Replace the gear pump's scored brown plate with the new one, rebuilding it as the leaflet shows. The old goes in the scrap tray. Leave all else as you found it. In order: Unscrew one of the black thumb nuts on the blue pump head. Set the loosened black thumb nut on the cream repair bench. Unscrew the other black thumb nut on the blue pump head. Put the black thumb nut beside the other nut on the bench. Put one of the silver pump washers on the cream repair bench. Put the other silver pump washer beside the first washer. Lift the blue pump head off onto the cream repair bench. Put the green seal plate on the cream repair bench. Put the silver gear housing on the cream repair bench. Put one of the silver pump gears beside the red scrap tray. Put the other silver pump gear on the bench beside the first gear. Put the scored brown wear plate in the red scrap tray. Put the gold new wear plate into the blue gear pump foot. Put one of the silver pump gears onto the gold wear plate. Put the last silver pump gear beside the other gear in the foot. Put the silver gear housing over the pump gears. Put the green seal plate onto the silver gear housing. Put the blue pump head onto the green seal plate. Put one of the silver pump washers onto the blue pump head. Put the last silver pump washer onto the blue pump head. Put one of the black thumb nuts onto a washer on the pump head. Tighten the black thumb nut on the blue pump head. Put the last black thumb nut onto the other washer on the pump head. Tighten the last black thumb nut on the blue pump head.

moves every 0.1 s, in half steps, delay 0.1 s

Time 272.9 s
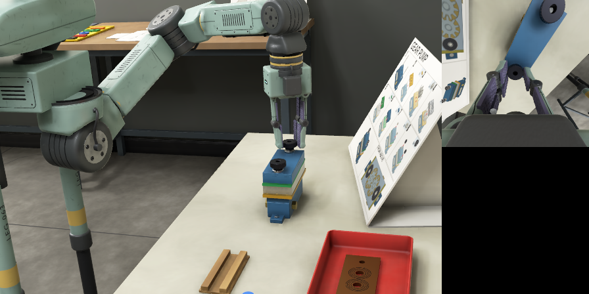C520 R528607553500600500401500483029e470560620

hold
R500500500500500500491
R500500500500508500500
R500500500500546500500
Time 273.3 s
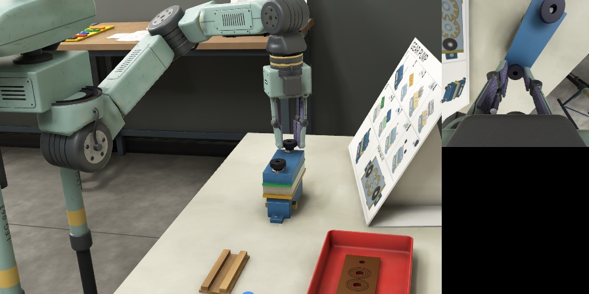C520 R528607553500600500401500484028e470560620

R500500500500588500500
R500500500500610500500
R500500500500614500500e527552507
R500500500500616500500
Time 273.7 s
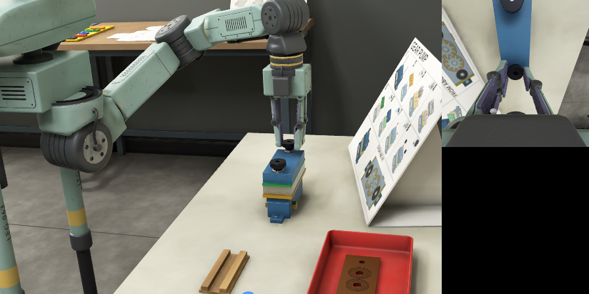C520 R528607553500600500410500544028e473566621

R500500500500614500500e516530502
R500500500500614500500e506514502
R500500500500614500500e500502500
R500500500500614500500e500502500
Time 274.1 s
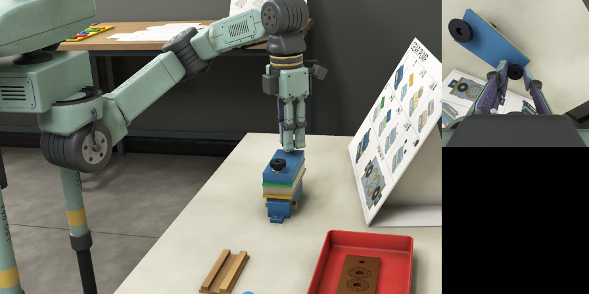C520 R528607553500600500482500598028e477573621

R500500500500614500500e494492501
R500500500500616500500e502502501
R500500500500616500500e499498502
R500500500500618500500e503506500
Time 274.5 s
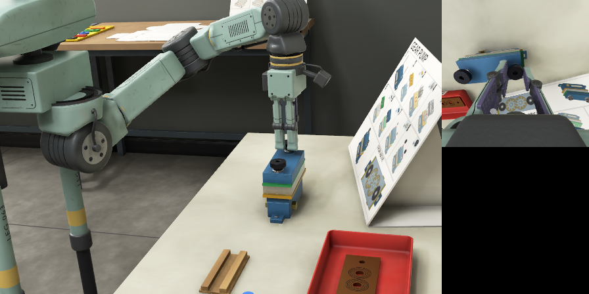C520 R528607553500600500551500586028e476573621

R500500500500616500500e497498500
R500500500500614500500e503506500
R500500500500614500500e499498502
R500500500500616500500e499498502
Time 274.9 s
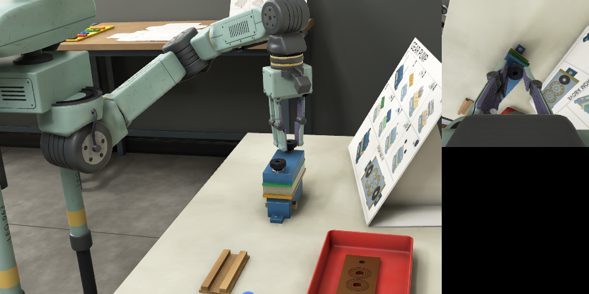C520 R528607552500600500598500521028e477573621

R499500502500616500500e496496502
R499500502501614498500e500502500
R500500500501616498500e497498500
R500500500500616500500e502504501
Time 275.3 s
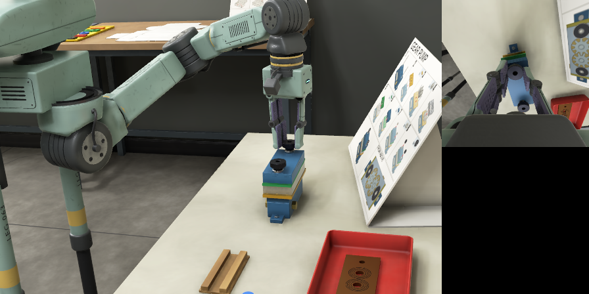C520 R528607552500600500581500441028e477573621

R502500501500614500500e499500502
R502500501500616500500e500504503
R502500501498616499500e499500502
R502500501498614499500
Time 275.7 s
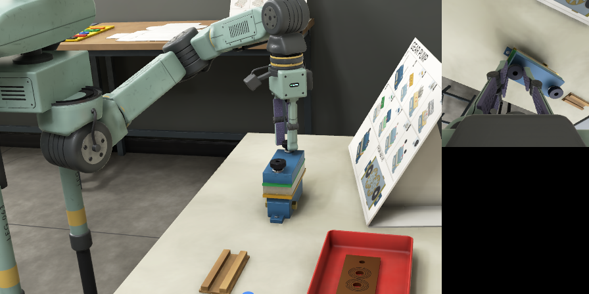C520 R528607552500600500511500401028e477573621

R502500501498606499500e500502500
R502500501500568500500e492488501
hold
R502500501500504500500
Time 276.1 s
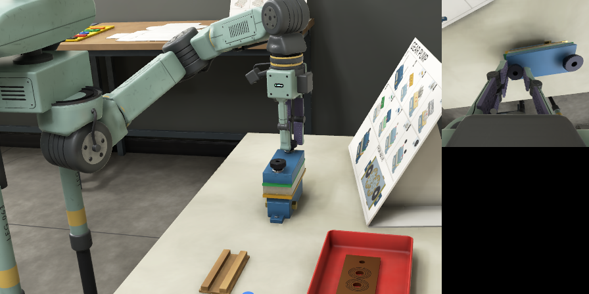C520 R528607553500600500452500412028e477573621

hold
hold
R502500501500500500510
R502500501500500500508
hold
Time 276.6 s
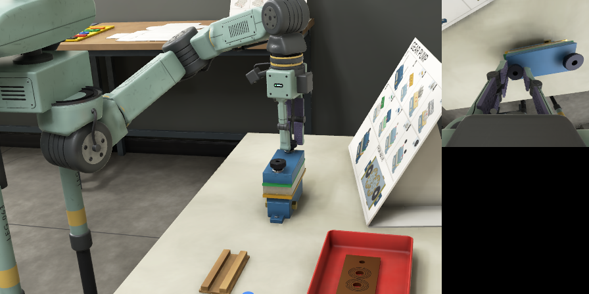C520 R528607553500600500452500413029e477573621

hold
R498500499500492500500
R498500499500452500500
R500500500500412500500
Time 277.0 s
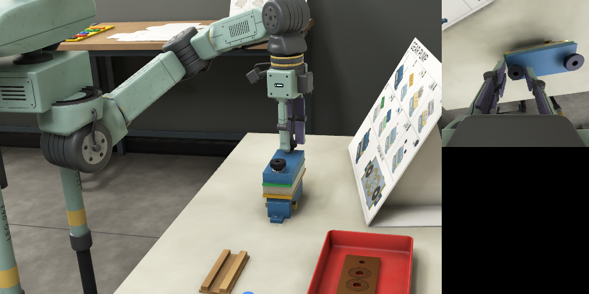C520 R528607553500600500453500412036e477573621

R500500500500392500500e475456497
R500500500500386500500
R500500500500386500500e488482499
R500498500500386500500e500504503
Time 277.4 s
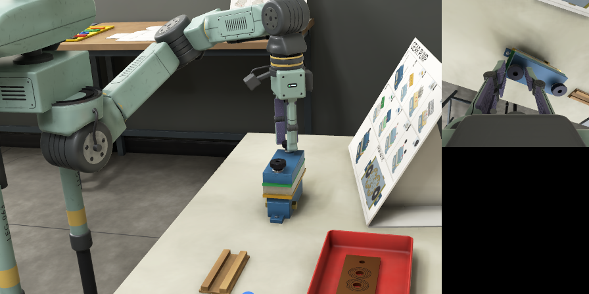C520 R528607552500600500522500403036e472565621

R502500501500388500500e499502502
R500500500500384500500e502504501
R500500500500384500500e499502502
R500500500500386500500e502502501
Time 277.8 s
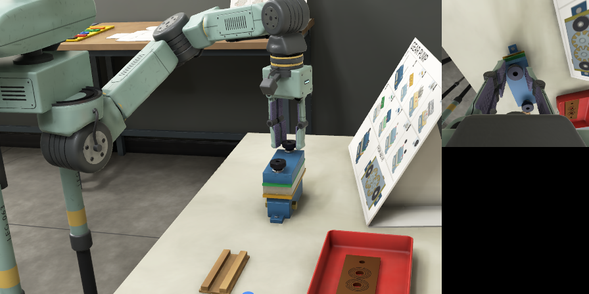C520 R528607553500600500592500460036e472565621

R500500500500386500500e496494499
R500500500500388500500e497496500
R500500500500388500500e500502500
R500500500500388500500e500500500
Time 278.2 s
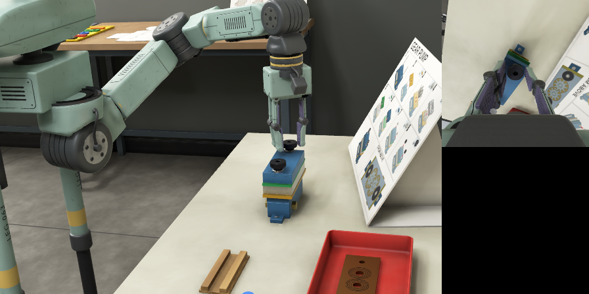C520 R528607553500600500591500541036e472565621

R500500500500386500500e502504501
R500500500500384500500e500500500
R500500500500386500500e502502501
R500500500500386500500e502504501
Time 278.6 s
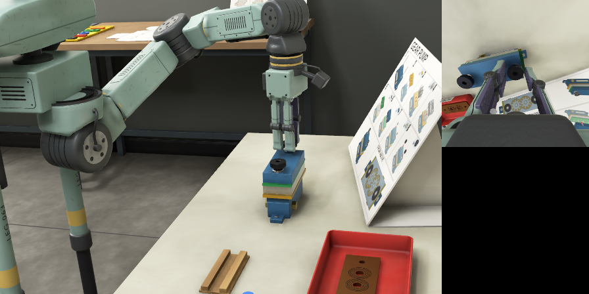C520 R528607553500600500542500591036e472565621

R500500500500386500500e497498500
R500500500500386500500e498496499
R500498500500384500500e496492499
R500500500500384500500e502502501
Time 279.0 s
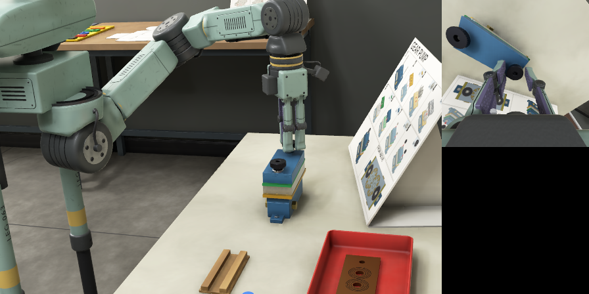C520 R528607553500600500462500593036e472565621

R500502500499384502500e500502500
R500502500499386502500e502504501
R500500500500384500500
R500498500500394500500e496494499
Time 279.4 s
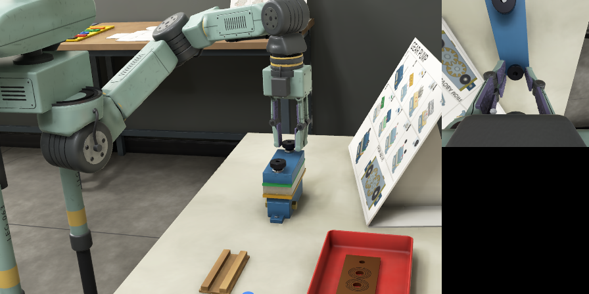C520 R528607553500600500406500534036e472565621

R500500500500432500500e504508501
R501500498500472500500
R500500500
R499500502500500500487
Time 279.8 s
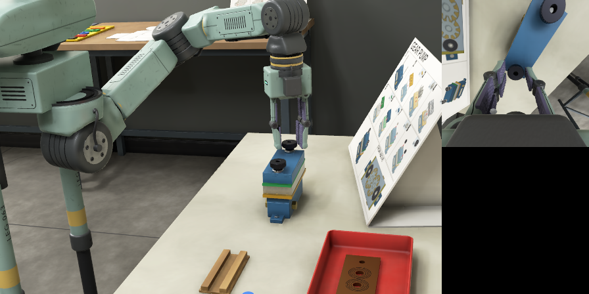C520 R528607552500600500401500483036e472564620

hold
hold
hold
hold
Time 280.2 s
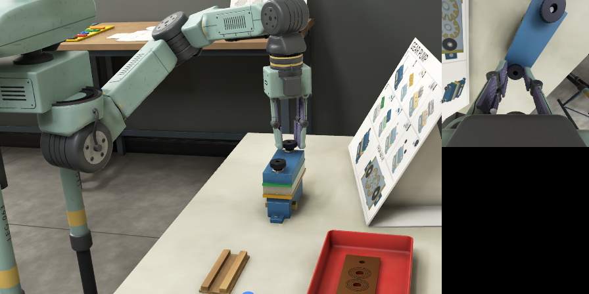C520 R528607553500600500401500483029e471564621

hold
R501500498500508500492
R501500498500546500500
R501500498500588500500
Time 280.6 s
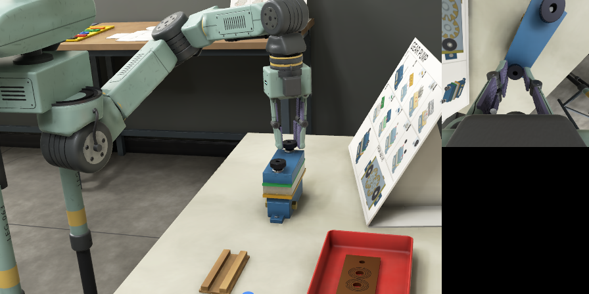C520 R528607553500600500401500485028e472564621

R501500498500610500500
R501500498500614500500
R501500498498616499500e513526502
R501500498498616499500
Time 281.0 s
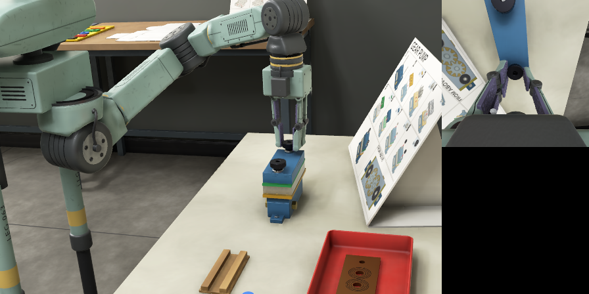C520 R528607553500600500415500553028e476572621

R500500500500618500500e502504501
R498500499500616500500e503504500
R498500499500612500500e496496502
R498500499500616500500e497498500
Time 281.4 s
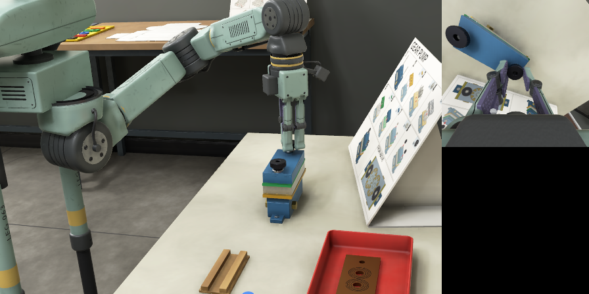C520 R528607553500600500481500598028e477574621

R498500499500614500500e494492501
R498500499500616500500e500500500
R497500500500616500500e500500500
R499500502500616500500e503506500
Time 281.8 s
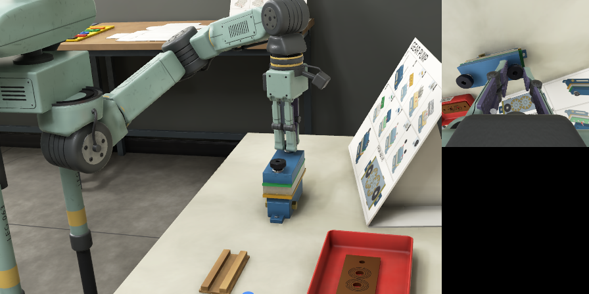C520 R528607552500600500568500573028e476573621

R499500502500614500500e500500500
R499500502500616500500e503504500
R499500502500616500500e500498500
R499500502501616498500e497494500
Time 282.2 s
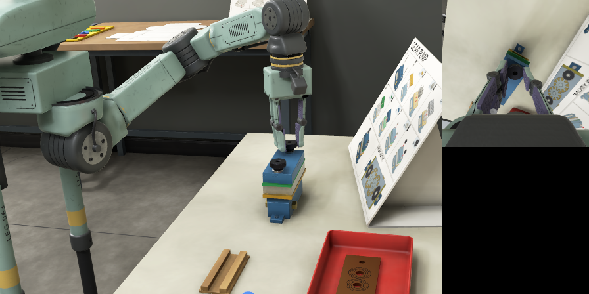C520 R528607552500600500600500499028e477574621

R499500502501614498500e497496500
R499500502501614498500e497498500
R500500503500614500500e502504501
R500500503500614500500e500500500
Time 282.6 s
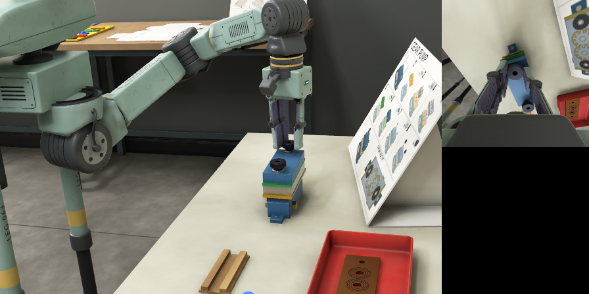C520 R528607552500600500574500433028e476573621

R500500503501616498500e502504501
R502500501501616498500e499500502
R502500501500614500500e500500500
R502500501500606500500
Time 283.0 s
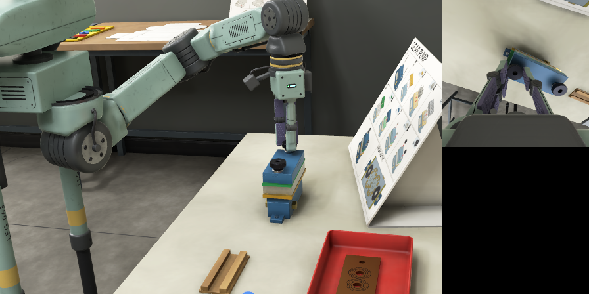C520 R528607552500600500501500400028e477574621

R502500501500568500500
hold
R502500501498504499500
hold
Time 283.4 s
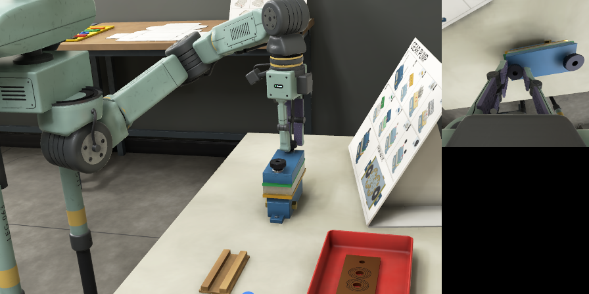C520 R528607552499600500452500412028e478576621

hold
R502500501500500500510
R502500501500500500508
hold
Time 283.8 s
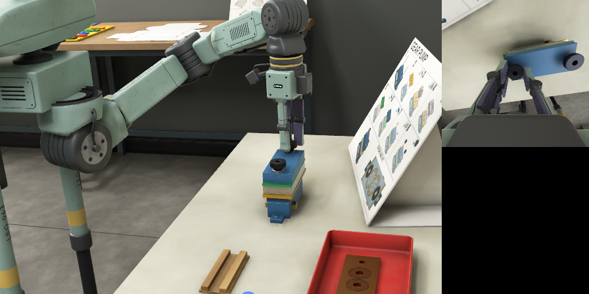C520 R528607553500600500452500413032e478576621

hold
R500500500500492500500
R500500500500456500500
R500500500500416500500
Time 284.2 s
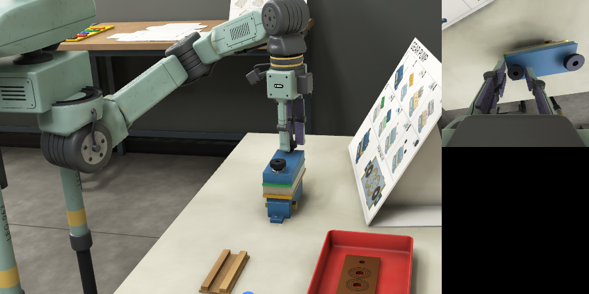C520 R528607553500600500453500411036e478576621

R500500500500396500500
R500498500500392500500e475454497
R500500500500392500500
R500498500500390500500e482470497
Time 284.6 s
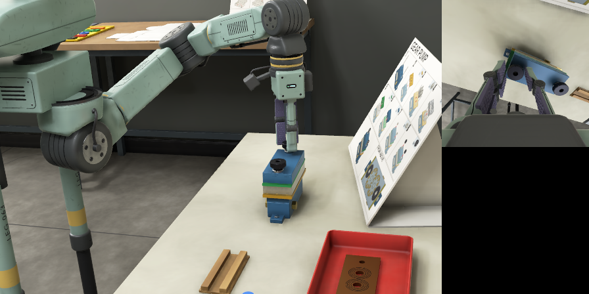C520 R528607553500600500519500402036e474569621

R500500500500390500500e491486498
R500500500500390500500e500504503
R500500500500394500500
R500500500498392499500e499502502
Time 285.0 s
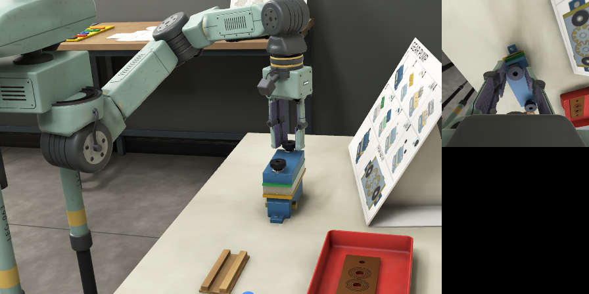C520 R528607553500600500583500444036e472565621

R500500500500392500500e500504503
R500500500499392502500e503508502
R500500500500392500500e504506501
R500500500500390500500e500502500
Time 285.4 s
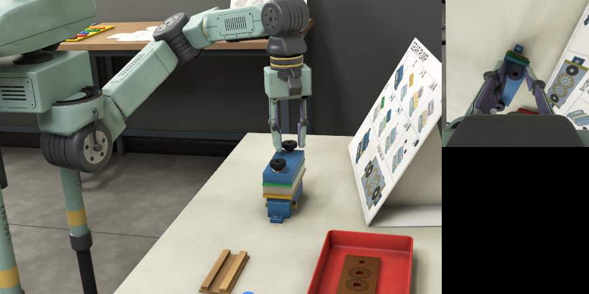C520 R528607553500600500598500519036e472565621

R500500500500392500500e500498500
R500500500500392500500e497496500
R500500500500390500500e502504501
R500500500500392500500e498496499
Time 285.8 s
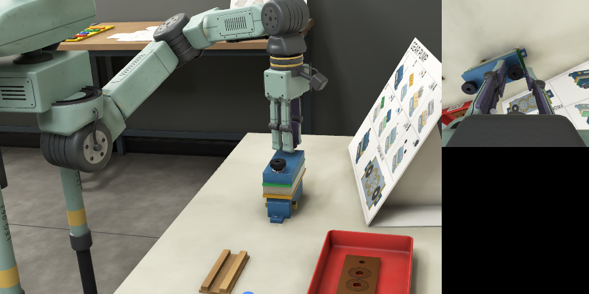C520 R528607553500600500556500583036e472565621

R500500500500392500500e500502500
R500500500500390500500e500500500
R500500500499392502500e502506501
R500498500500390500500e498494499
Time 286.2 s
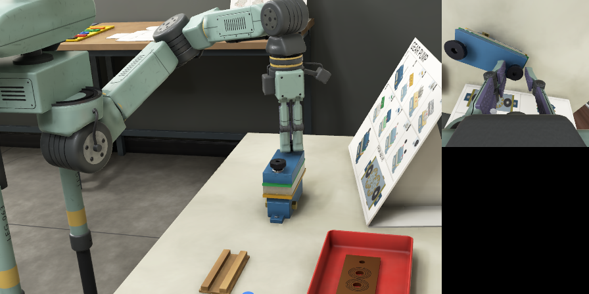C520 R528607553500600500472500596036e472565621

R500500500500390500500e500498500
R500500500500396500500e500500500
R500502500500436500500
R500500500500476500500
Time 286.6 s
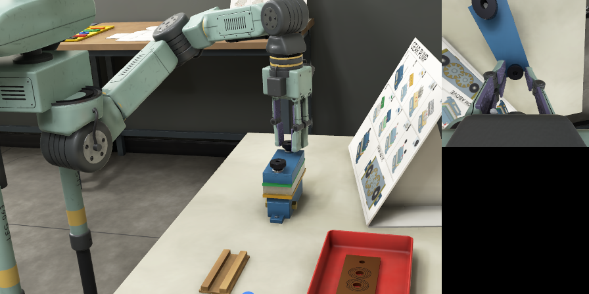C520 R528607553500600500418500557036e472565621

hold
R500500500500500500484
hold
hold
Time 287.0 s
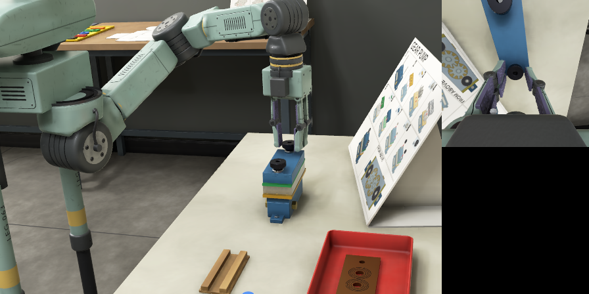C520 R528607553500600500412500548035e472564621

hold
hold
hold
R500500500500508500500
